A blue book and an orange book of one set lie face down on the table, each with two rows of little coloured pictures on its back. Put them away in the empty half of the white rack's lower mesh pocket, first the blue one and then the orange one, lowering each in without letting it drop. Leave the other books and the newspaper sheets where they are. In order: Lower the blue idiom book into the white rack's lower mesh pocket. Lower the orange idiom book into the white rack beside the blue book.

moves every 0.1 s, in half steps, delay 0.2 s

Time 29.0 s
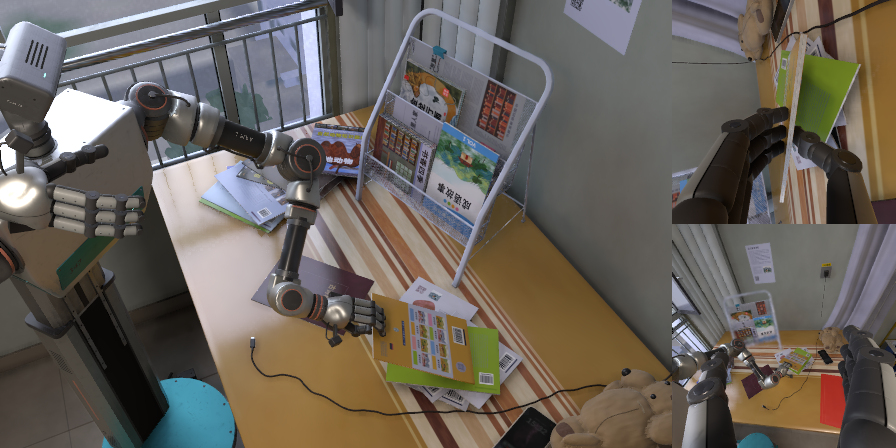C546 R416645414581533549551503414126t500425645i523574647m500574647r477574647e352694341 L511820476589545497455589502000t500514642i523497645m500497645r477497646e467756552

L551412504499496508500t500478489i500517491m500514493r500520489e520444520
L544410511499492511500e517446522
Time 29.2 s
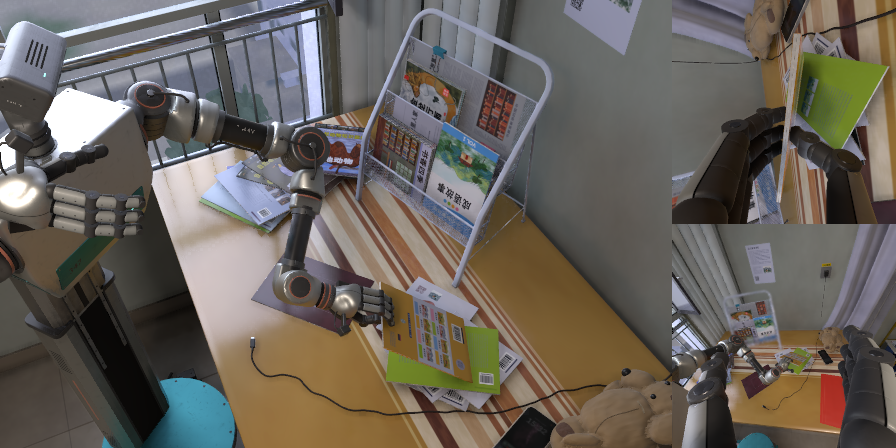C546 R416645414581533549551503414126t500425645i523574647m500574647r477574647e352694341 L516810476588547497453588501000t500513642i523497646m500496645r477497647e470750555

L535410519497490512500t500480490i500518489m500516491e514446525
L526410530494484515500e511448527
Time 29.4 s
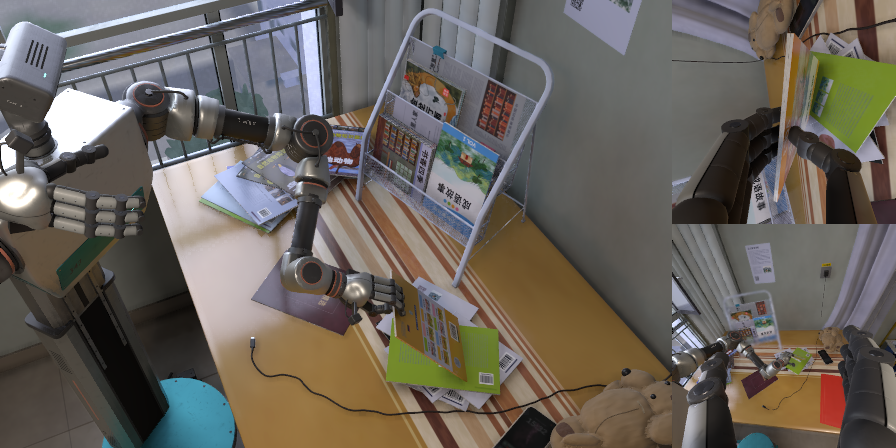C546 R416645414581533549551503414126t500425645i523574647m500574647r477574647e352694341 L522801476587550498450587500000t500512641i523496646m500496646r477497647e472743557

L520412542494480518500e506454531
L517422555495478519500e503454536
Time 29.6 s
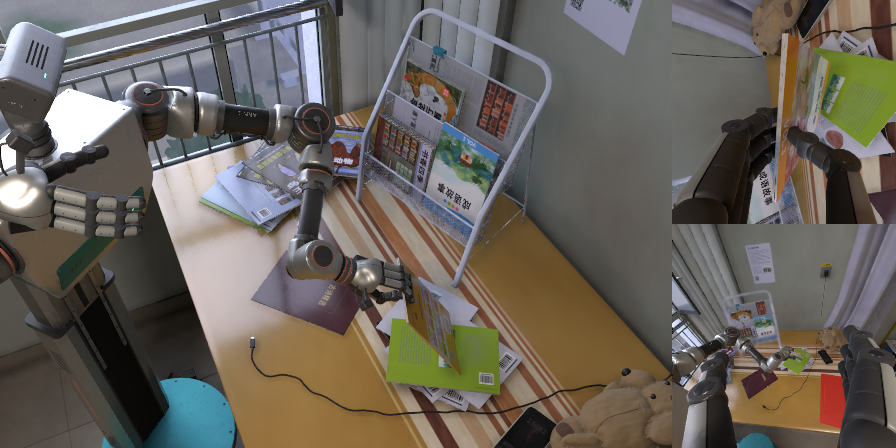C546 R416645414581533549551503414126t500425645i523574647m500574647r477574647e352694341 L526791478584555501445584498000t500512641i523496647m500496646r477497647e474737560

L519428564495476519500e499456538
L524434573495474519500t500481492i500519489r500521488e496460541
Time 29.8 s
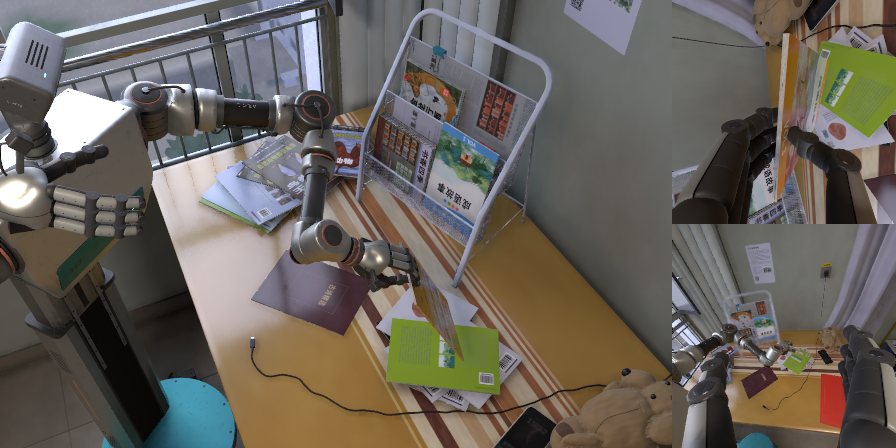C546 R416645414581533549551503414126t500425645i523574647m500574647r477574647e352694341 L528781483579561506440580491000t500512641i523496646m500496646r477497647e474732563

L524440580493474521500e493464543
L525442582493474521500e490462546
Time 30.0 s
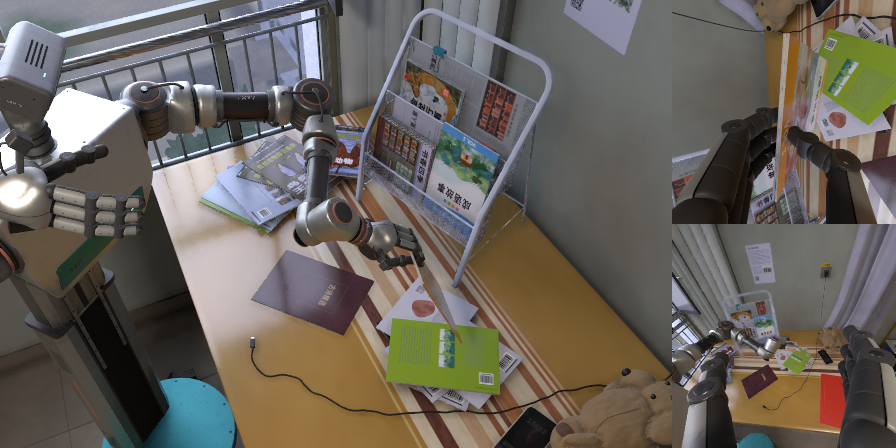C546 R416645414581533549551503414126t500425645i523574647m500574647r477574647e352694341 L530773490574567511435574484000t500512641i523496646m500496646r477497647e474727568

L525442582493474521500e491464537
L524442583493474521500e492464532
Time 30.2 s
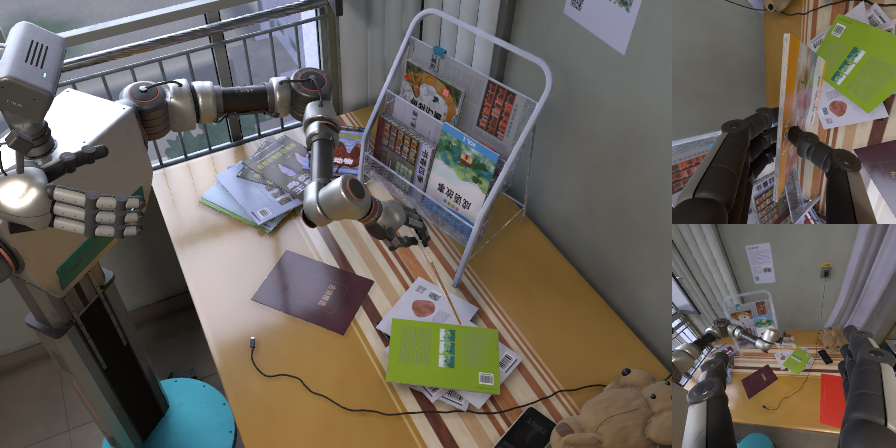C546 R416645414581533549551503414126t500425645i523574647m500574647r477574647e352694341 L533767499567573516431568475000t500512642i523496646m500496646r477497647e473723573

L524444583493472521500
L525444582492474522500
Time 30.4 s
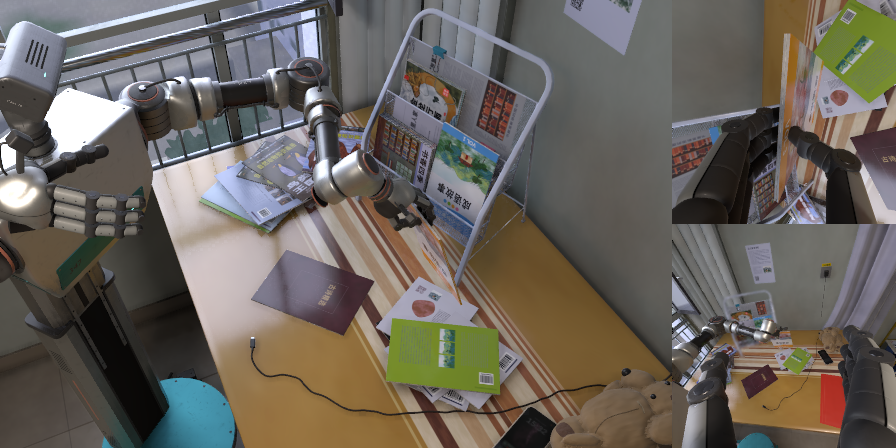C546 R416645415581533549551503414126t500425645i523574647m500574647r477574647e352694341 L535761508559578520429562466000t500513642i523496646m500496646r477497647e472719577

L525446582492476522500i500520488
L527452580493480521500
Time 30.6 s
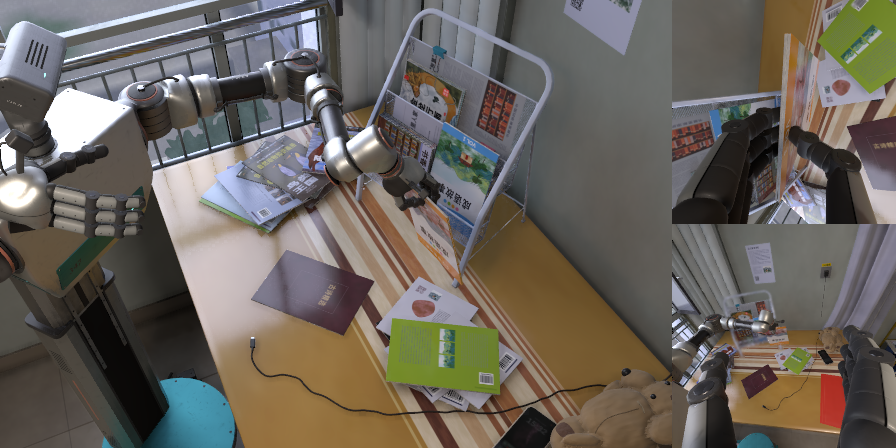C546 R416645414581533549551503414126t500425645i523574647m500574647r477574647e352694341 L538755518550584523428555457000t500513642i523496646m500496646r477497647e471715581

L529460579492484522500
L529470576488488520500e493476513
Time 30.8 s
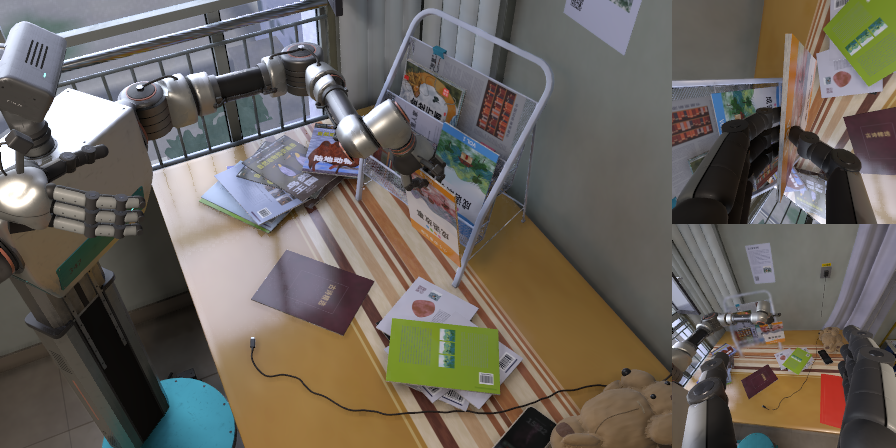C546 R416645414581533549551503414126t500425645i523574647m500574647r477574647e352694341 L541749527540588524428547449000t500513642i523496646m500496645r477498647e470712583

L528480575486494518500
L529484574486498518500
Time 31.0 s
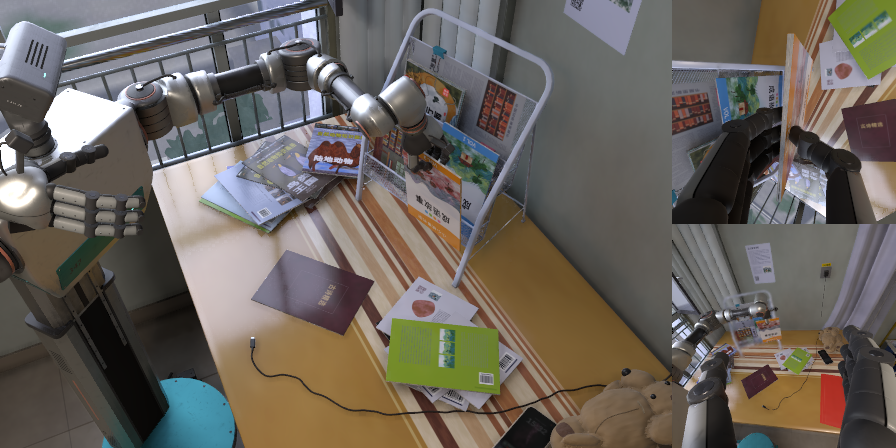C546 R416645414581533549551503414126t500425645i523574647m500574647r477574647e352694341 L544744536531592523428538443000t500513642i523497646m500497645r477498647e470710585

L530486571486500518500
L524490557488500514500
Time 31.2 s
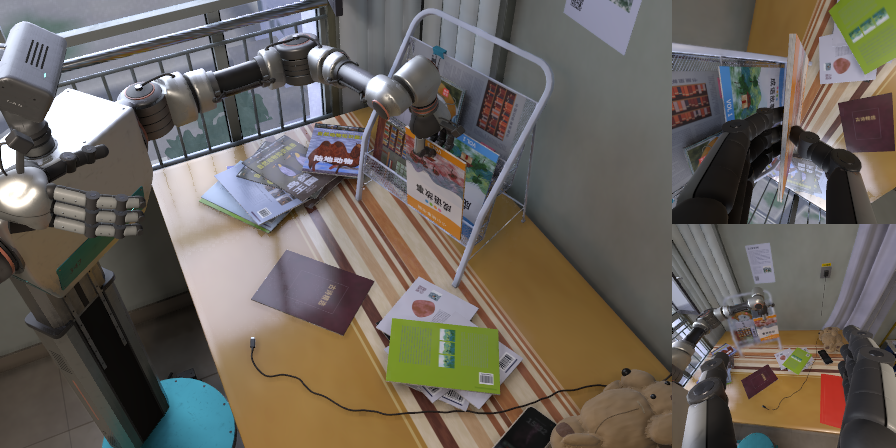C546 R416645414581533549551503414126t500425645i523574647m500574647r477574647e352694341 L547742544523596519427530439000t500513642i523497646m500497645r477498647e469708586

L517494538490500510500
L508496519
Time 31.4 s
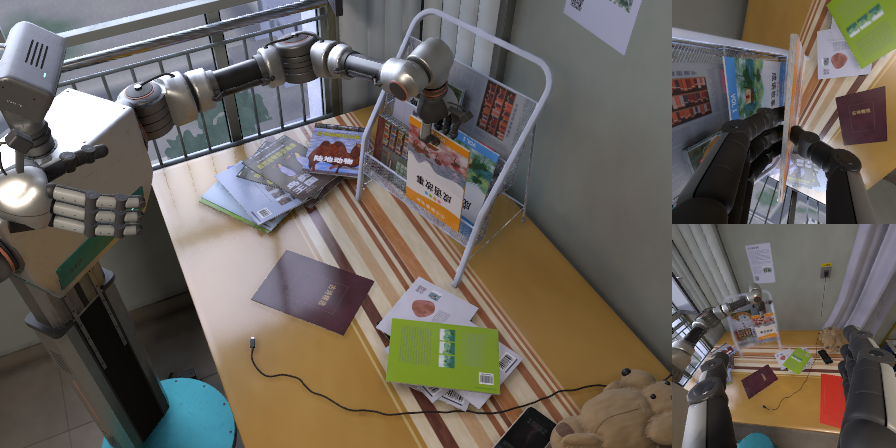C546 R416645415581533549551503414126t500425645i523574647m500574647r477574647e352694341 L550741552516598513425520437000t500514643i523497646m500497645r477498647e469707586

hold
hold
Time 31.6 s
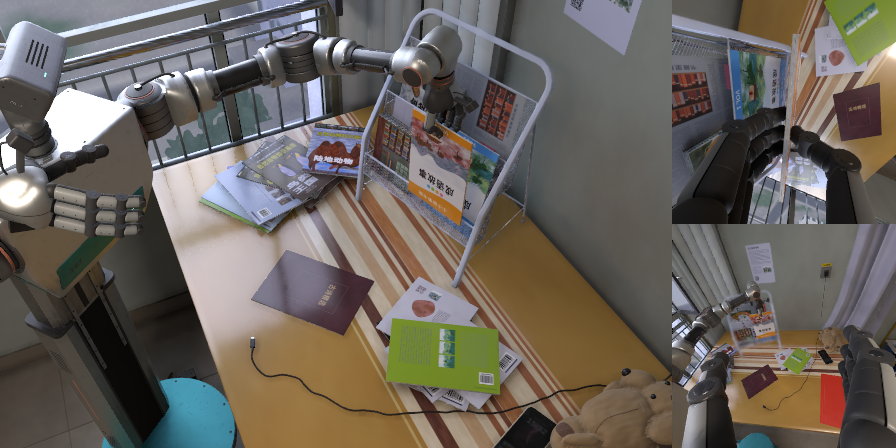C546 R416645415581533549551503414126t500425645i523574647m500574647r477574647e352694341 L552741557511599509424514437000t500514643i523497646m500497645r477498647e469706585

hold
L512498509
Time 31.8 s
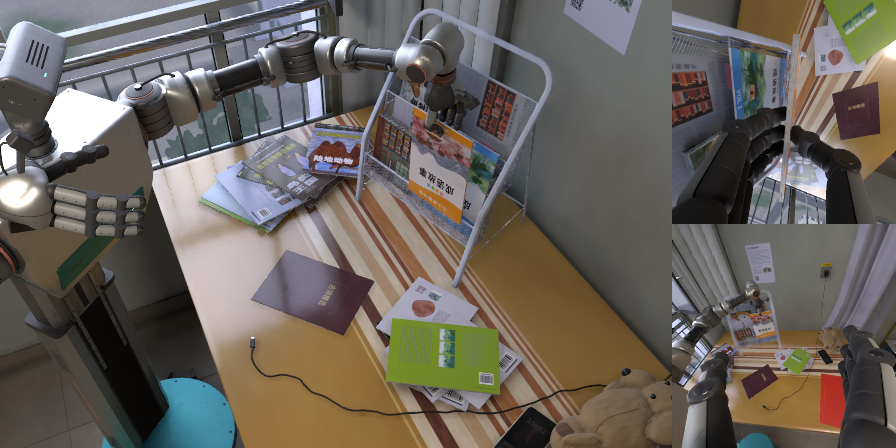C546 R416645414581533549551503414126t500425645i523574647m500574647r477574647e352694341 L552740558511599508424514437000t500514643i523497646m500497645r477498647e469706585

L523500520500502497500
L532506528
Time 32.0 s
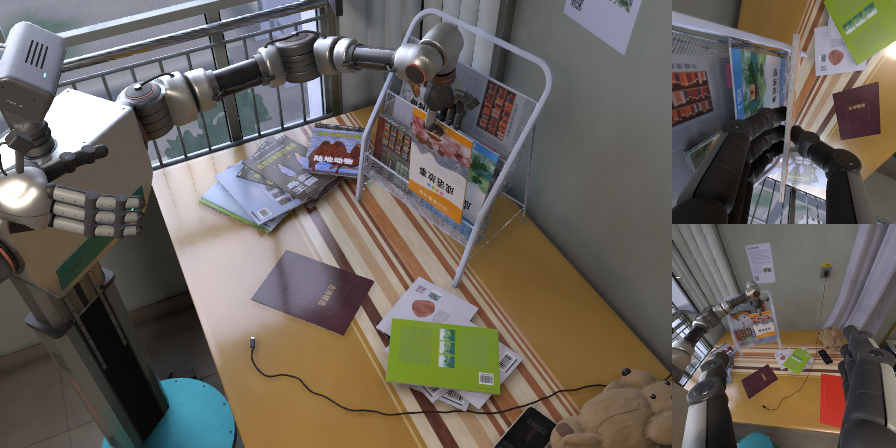C546 R416645414581533549551503414126t500425645i523574647m500574647r477574647e352694341 L552740558511599509424514437000t500514643i523497646m500497645r477498647e469706585

L537514532500502497500
L531524527t500480491i500519488m500515491r500520487
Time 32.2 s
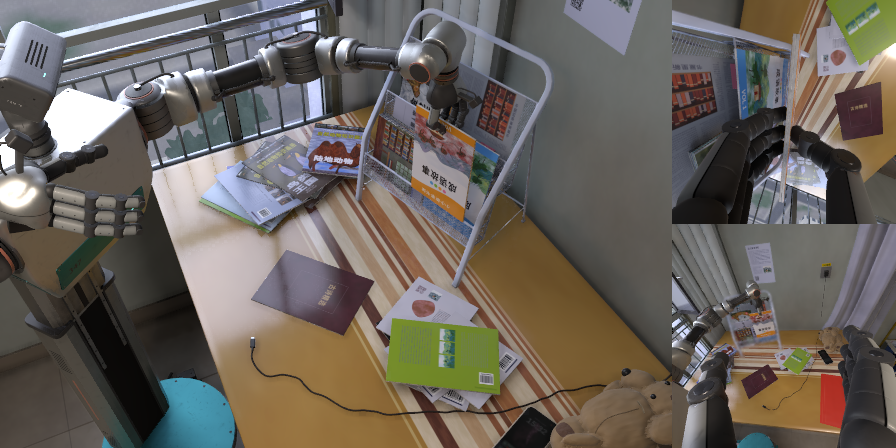C546 R416645414581533549551503414126t500425645i523574647m500574647r477574647e352694341 L555740560512599509424515437000t500514643i523497646m500497645r477498647e470706584

L521534517
L511544507
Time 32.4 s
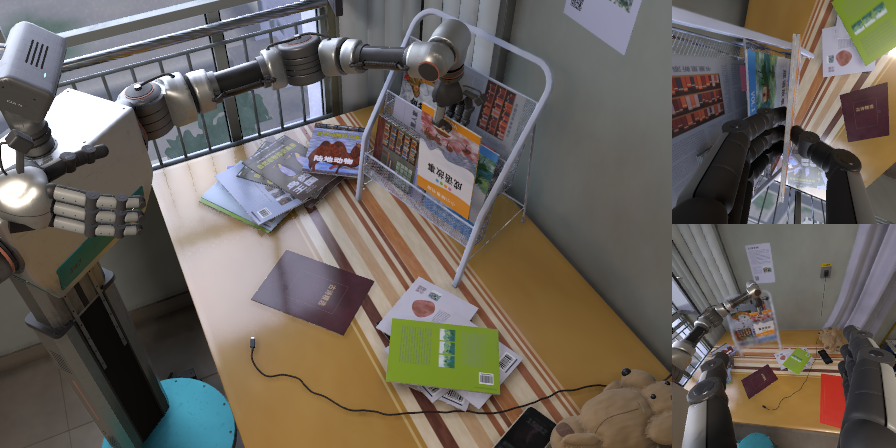C546 R416645415581533549551503414126t500425645i523574647m500574647r477574647e352694341 L559742563513599508423515438000t500514643i523497646m500497645r477498647e471706581

L502552503e494520512
L500556503e497520515
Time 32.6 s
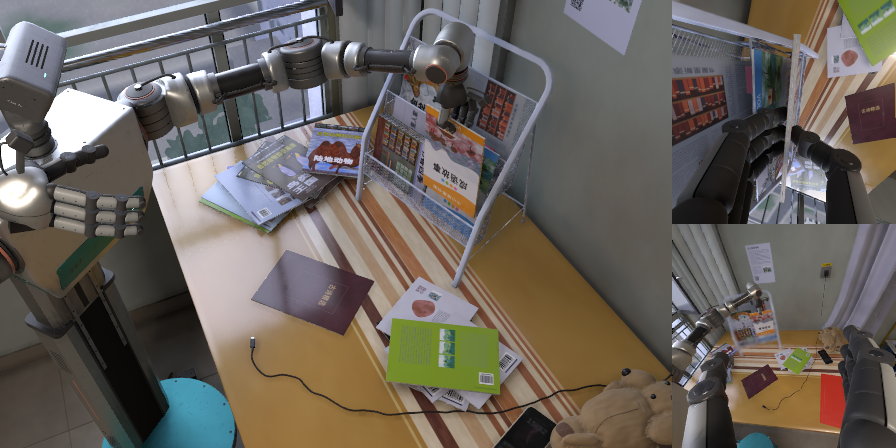C546 R416645414581533549551503414126t500425645i523574647m500574647r477574647e352694341 L561746565513599508423515438000t500514643i523497646m500497645r477498646e472707579

L501556502e496518508
L501550502
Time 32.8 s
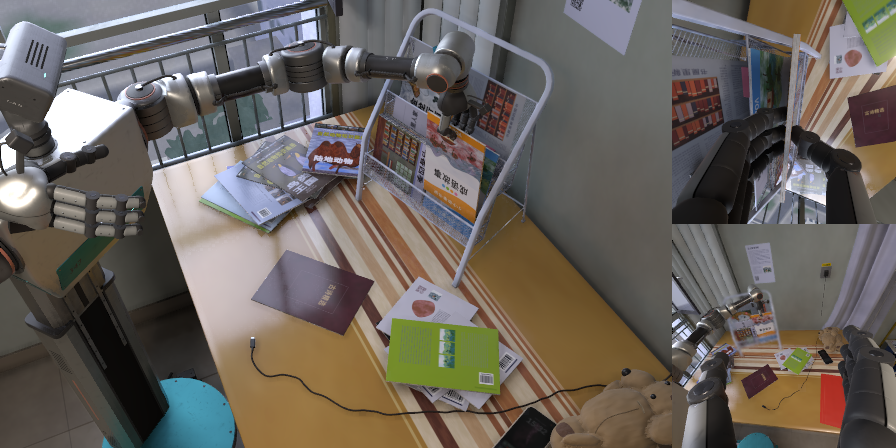C546 R416645414581533549551503414126t500425645i523574647m500574647r477574647e352694341 L562752566513599509423516438000t500514643i523497646m500497645r477498646e472709580

L502542503
L502534503
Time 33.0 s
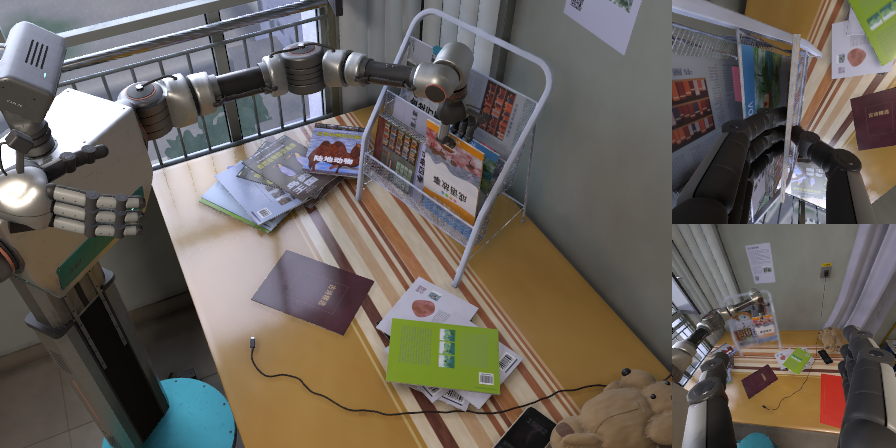C546 R416645415581533549551503414126t500425645i523574647m500574647r477574647e352694341 L562758566513599509423516438000t500514643i523497646m500497645r477498646e471711581

L502526503
L501512502
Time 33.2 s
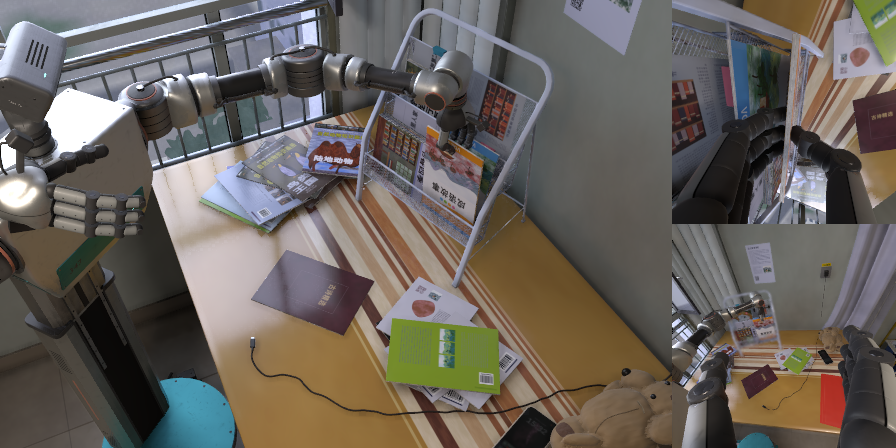C546 R416645415581533549551503414126t500425645i523574647m500574647r477574647e352694341 L562763566513599509423516438000t500514643i523497646m500497645r477498646e471713581

hold
hold
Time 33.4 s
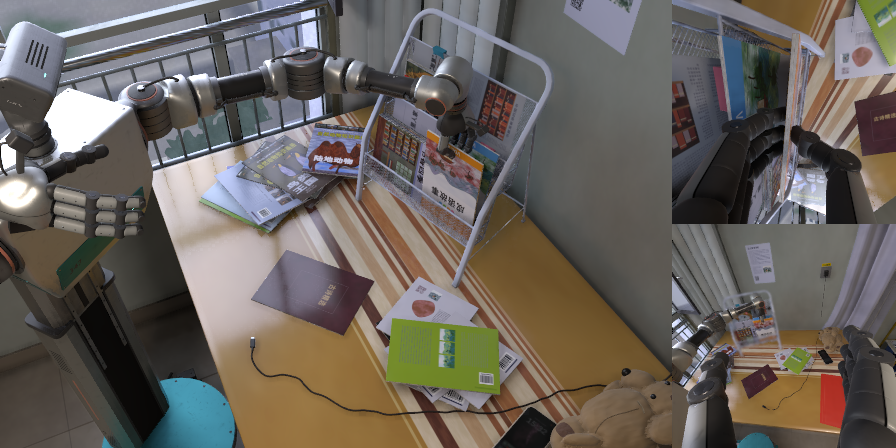C546 R416645414581533549551503414126t500425645i523574647m500574647r477574647e352694341 L563766567513599509423516438000t500514643i523497646m500497645r477498646e471715581

hold
hold
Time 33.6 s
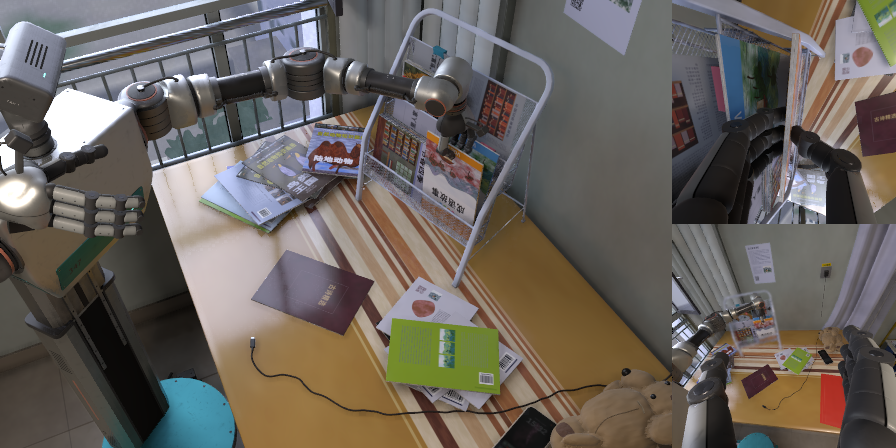C546 R416645414581533549551503414126t500425645i523574647m500574647r477574647e352694341 L563767566513599509423516438000t500514643i523497645m500497645r477498646e471715581

L502504503t500487495i500513492m500510494r500513492
L506504505t500497499i500503499m500502499r500503499
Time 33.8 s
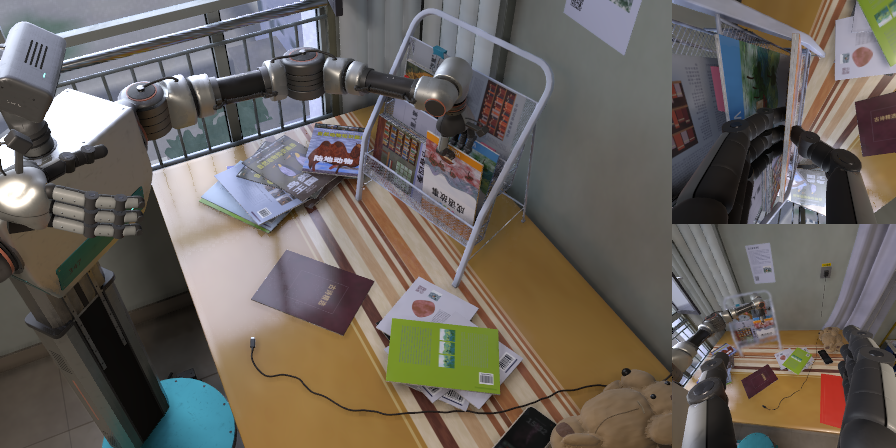C546 R416645414581533549551503414126t500425645i523574647m500574647r477574647e352694341 L563767566513599509423516438000t500514643i523497645m500497645r477498646e471715581

L509502508502500499500t500501500i500499500m500499500r500499500
L513500510503500498500t500502500i500499500m500499500r500499500
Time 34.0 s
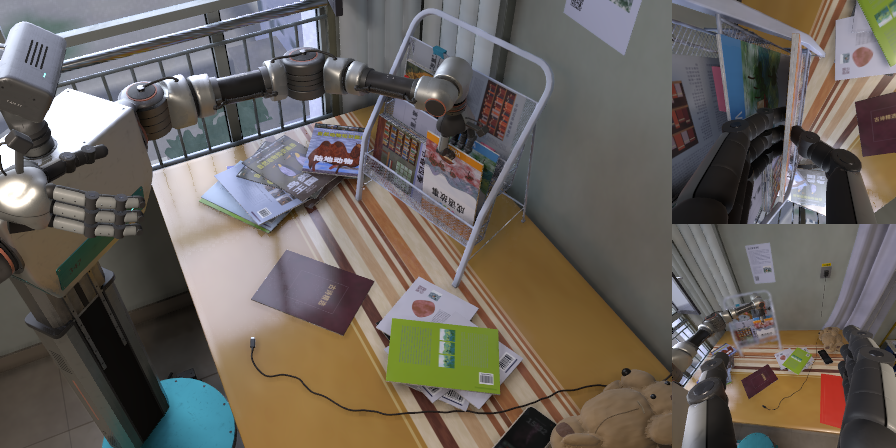C546 R416645414581533549551503414126t500425645i523574647m500574647r477574647e352694341 L563767567513599508423516438000t500514643i523497646m500497645r477498646e471715581

L514496512505500494500t500502500i500499499m500499499r500499499
L514488512509500488500t500503500i500498499m500498499r500498499
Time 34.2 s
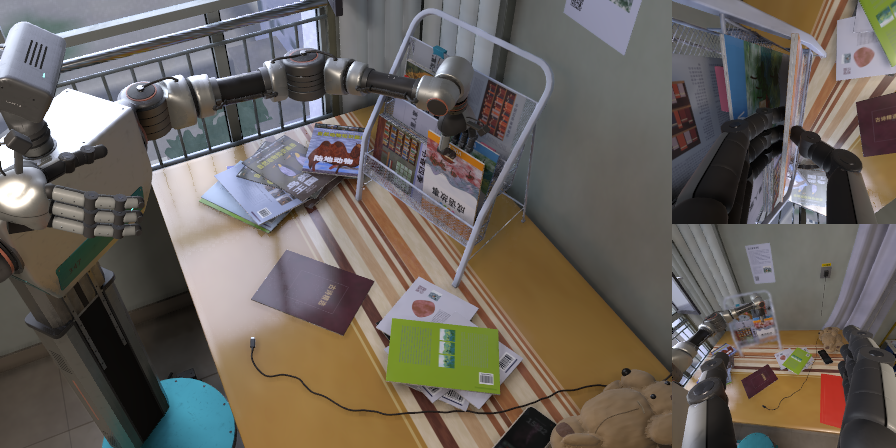C546 R416645414581533549551503414126t500425645i523574647m500574647r477574647e352694341 L564766567513599509423516438001t500515643i523496646m500496645r477497647e472715580

L511476511515500483500t500508501i500490500m500490500r500491499
L508468507518500478500t500515501i500481501m500482501r500482500
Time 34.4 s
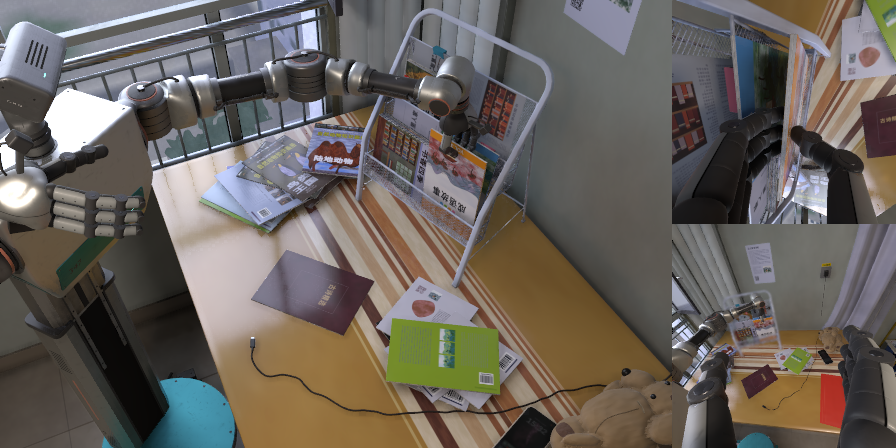C546 R416645414581533549551503414126t500425645i523574647m500574647r477574647e352694341 L565766569515598510424519438004t500516643i523495646m500495645r477496647e472715579

L505460504517498477500t500516502i500480501m500480502r500481501
L500456500514500482500t500511501r500484500
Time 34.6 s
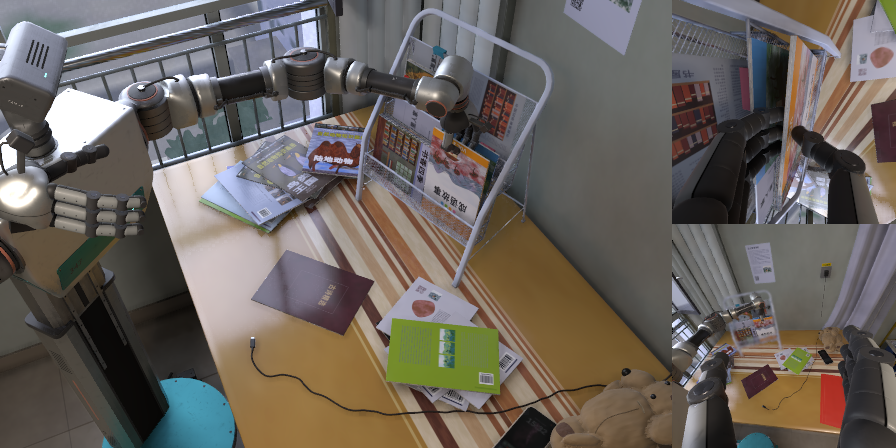C546 R416645415581533549551503414126t500425645i523574647m500574647r477574647e352694341 L567764570521596516425526439009t500519643i523492645m500492645r477493646e471715582

L485458487508500491500t500504501r500491500
L469464473505498496500t500499500i500497500
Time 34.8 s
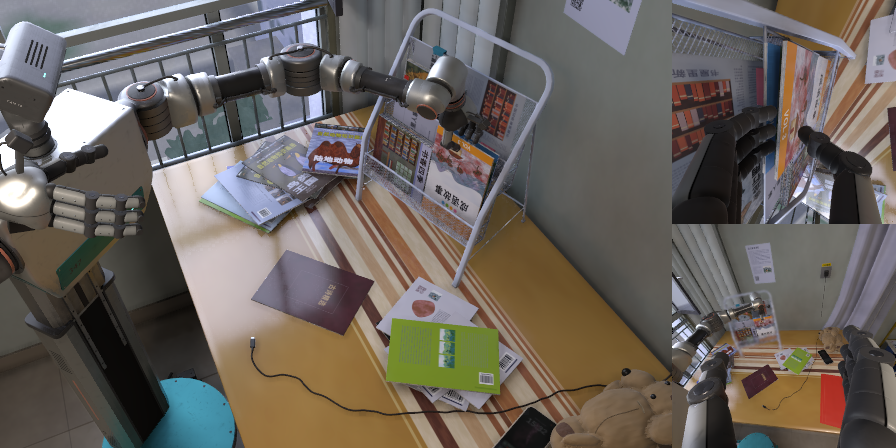C546 R416645414581533549551503414126t500425645i523574647m500574647r477574647e352694341 L568759571530593522429537441030t500528644i523480646m500480646r477481646e469714585

L455466462505498496500t500497500
L447468455505498496500m500499500e487488523
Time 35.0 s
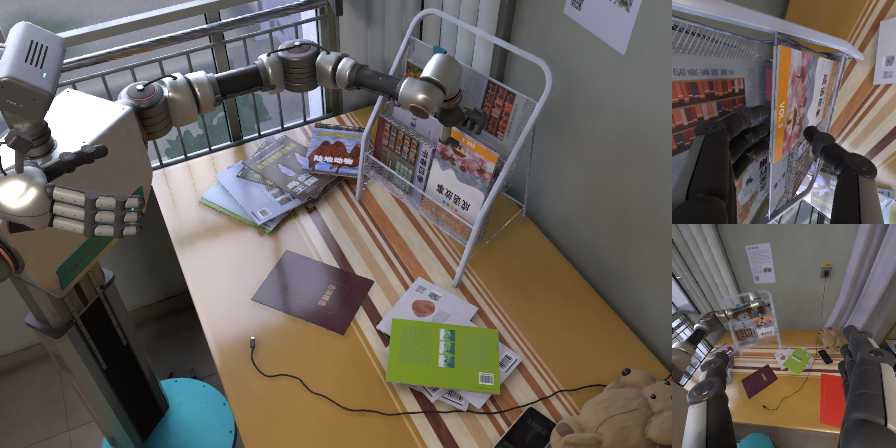C546 R416645415581533549551503414126t500425645i523574647m500574647r477574647e352694341 L566755570534591526430542442041t500532645i523473646m500474647r477474646e468713588

L443476453506498498500e491486517
L441482450506500498500e494496512
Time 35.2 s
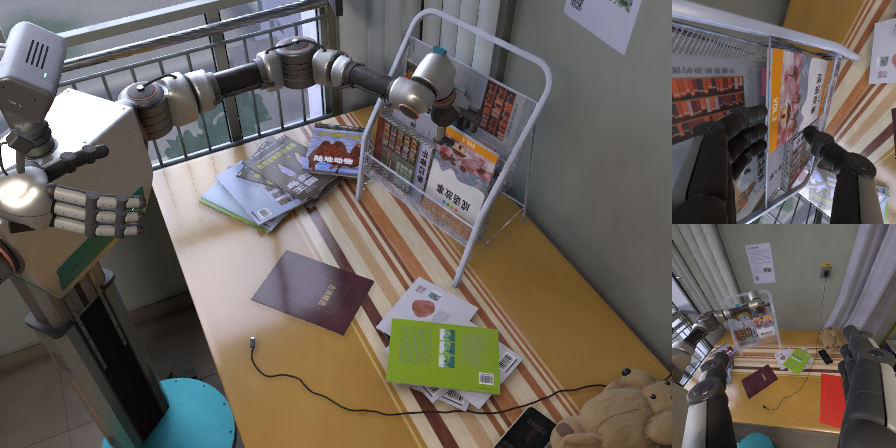C546 R416645414581533549551503414126t500425645i523574647m500574647r477574647e352694341 L562751566535589527431545443041t500531645i523473647m500473647r477473646e467713591

L440490448506500495500e493504511
L441496450506500495500e496500508
